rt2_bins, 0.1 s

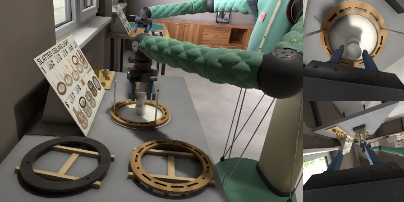R 702 -524 973, 15 89 -42, -99 17 1, 66. L 727 245 841, -1 0 -100, -96 -29 1, 56. Camera 791 1214 1259, -10 -91 -41, -99 8 8

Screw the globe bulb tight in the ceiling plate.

0 128 128 128 128 128 128 101 128 128 128 128 128 128 166
